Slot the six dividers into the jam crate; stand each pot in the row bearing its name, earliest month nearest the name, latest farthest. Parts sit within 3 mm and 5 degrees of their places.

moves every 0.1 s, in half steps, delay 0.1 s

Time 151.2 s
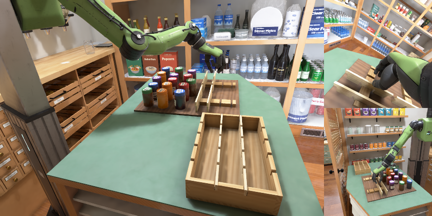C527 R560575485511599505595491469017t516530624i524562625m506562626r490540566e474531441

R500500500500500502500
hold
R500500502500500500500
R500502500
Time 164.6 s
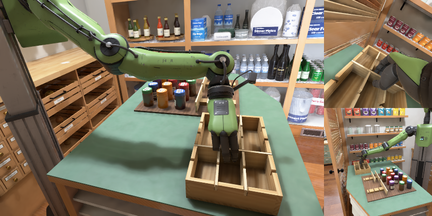C527 R538586350511599492472495404017t516531624i524563625m507563625r490540566e467529392

R500470500e500472500
R500454502e500458500
R498448502e500454498
R498448502e500454498
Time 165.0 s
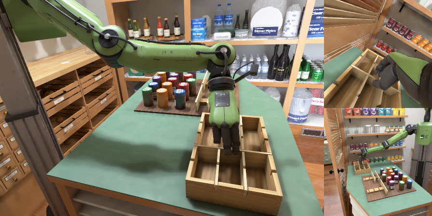C527 R539579350511599492472495404017t516531624i524563625m507563625r490540566e467523392

R498456500e500456500
R498472500e500468500
hold
R500500500
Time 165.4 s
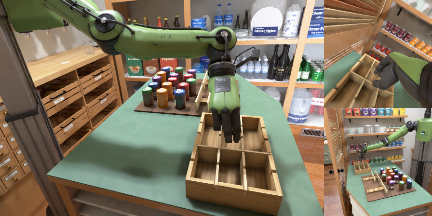C527 R538572350511599492472495404017t516531624i524563625m507563625r490540566e467514392

hold
hold
hold
R503500516500494502500
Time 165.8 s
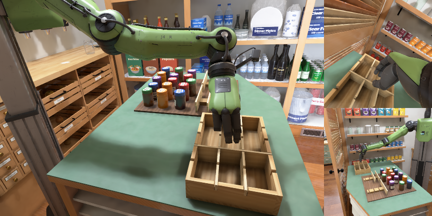C527 R539572350511599492472495404017t516531624i524563625m507563625r490540566e467514392

R509502531500484504500
R517504551503474508500
R520504562503468510500
R521504570503464508500
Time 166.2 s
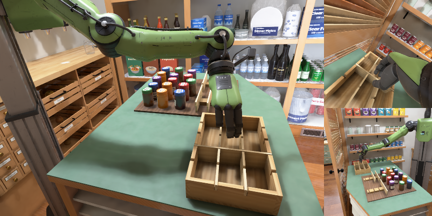C527 R541573357508600495486496401017t516531624i524563625m507563625r490540566e467516393

R519504573503462508500
R519504575503460506500
R519502575503460506500
R517502575502460504500
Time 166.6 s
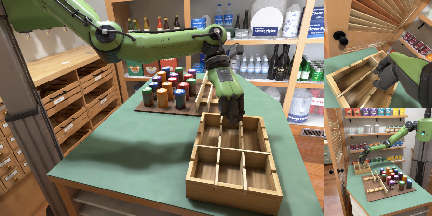C527 R545573373504600498514498401017t516531624i524563625m507563625r490540566e465521396

R515500575502460504500
R511502577502460502500
R509500577502460502500
R508500580502460502500
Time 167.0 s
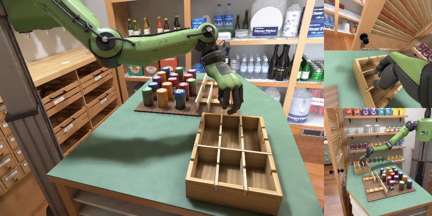C527 R547574388502600500541499409017t516531624i524563625m507563625r490540566e462525398

R508498580502460500500
R504500580500462498500
R502498580500460498500
R498498583500460498500
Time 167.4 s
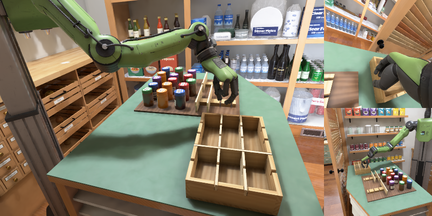C527 R548573404502600500565499424017t516531624i524563625m507563625r490540566e459530402

R496500583502462496500
R492504585501462494500
R490506585501460494500
R486510584502462496500
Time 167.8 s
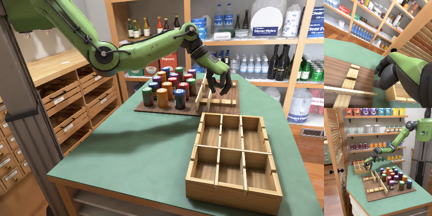C527 R547573421505600501584497446017t516531624i524563625m507563625r490540566e456535406

R486512582502464496500
R488510565502472496500
R490508547502480496500
R494506525
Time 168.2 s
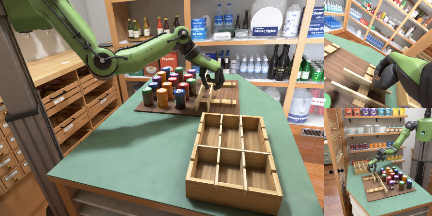C527 R545575436507600503594494466017t516531624i524563625m507563625r490540566e451539410

hold
R500500502500500500500
R500500502
R500502502
R500512502502500500500
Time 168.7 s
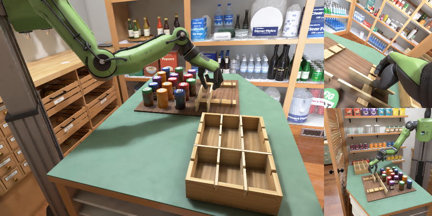C527 R544576438508600504595494469017t516531624i524563625m507563625r490540566e450540412

R500524500
R498536500502498500500
R498538500504498500500
R500534500
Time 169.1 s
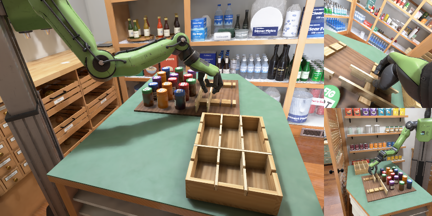C527 R544581438508600505595494470017t516531624i524563625m507563625r490540566e449541412

R500526500
R500516500502500500500
hold
hold
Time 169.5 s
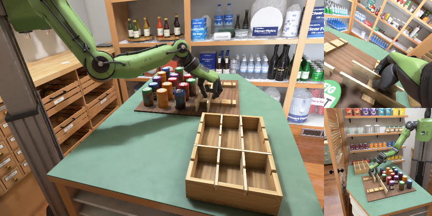C527 R544586438508599507595494470017t516531624i524563625m507563625r490540566e448542413

hold
Rt499505500i500495500m500495500
hold
Rt500505500i500495500m500495500
Rt500505500i500495500m500494500
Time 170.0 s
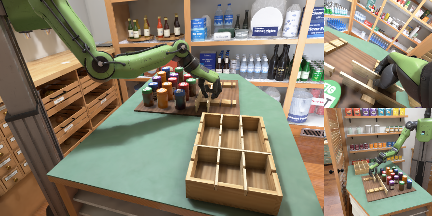C527 R544586438508599507595494470009t515535624i524558625m507559625r490540566e448542413

Rt500504500i500495500m500495500
Rt500504500i500495500m500494500
Rt500503499i499498499m499498499
Rt501512496i499495498m499495497r500500498
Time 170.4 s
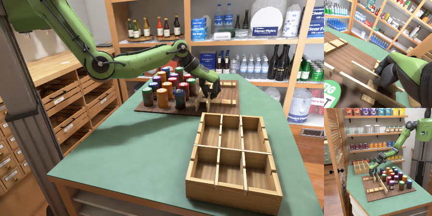C527 R544586438508599507595494470002t515537625i524554626m507554626r490540566e448542412

Rt502520492i498492496m499492495r500500497
Rt503522491i498491496m499491495
Ri497490496m499490495r500500497
Rr500500497
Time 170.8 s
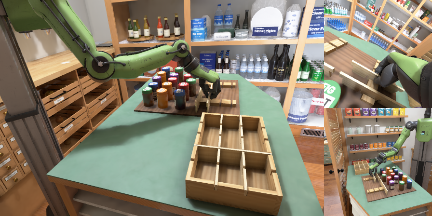C527 R544586438508599507595494470000t515539624i524554625m506554625r490540563e448542412

hold
Ri498489496r500500497
hold
Rt504520492r500501498
hold
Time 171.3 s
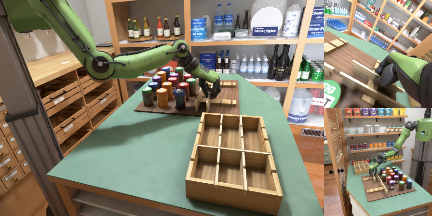C527 R544586438508599507595494470000t515539624i523554626m505554625r490540559e448542412

hold
Rt505520492
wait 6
R500484500500502500500
R498466500500502498500
R500442500498504498500
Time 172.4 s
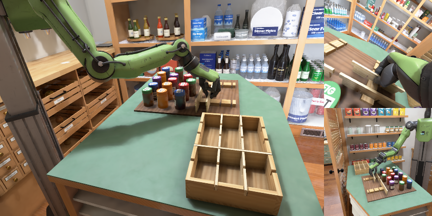C527 R544584438509599507595494469000t515539624i523554626m505554625r490541558e448542412

R498426500498504498500
R500418502498504496500
R498426502498504498500
R500442502498504500500
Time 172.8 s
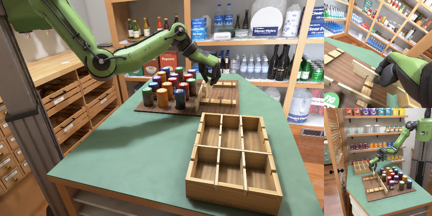C527 R544569438511599505594491466000t516539624i523554626m505553625r490541558e450540410

R500460502
R500480500500502500500
hold
R500500500500500500500
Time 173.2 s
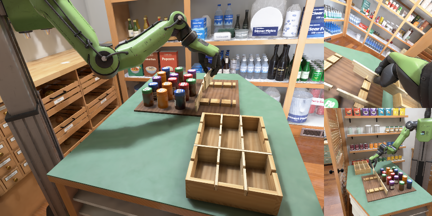C527 R544562438511599504593491464000t516539624i523554626m505553625r490541558e453538410

hold
R502500498
R504502484500508500500
R509504467502516500500
R515506444502524502500
